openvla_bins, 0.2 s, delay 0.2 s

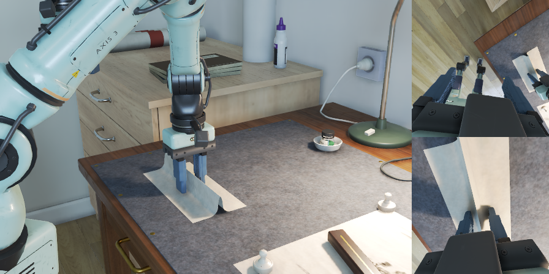R -31 95 984, 3 93 37, 87 -20 44, 33. L -289 -153 1031, 3 93 37, 96 8 -26, 94. Camera 464, -3 -93 -37

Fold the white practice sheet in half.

128 127 128 128 128 128 35 128 128 128 128 128 128 255
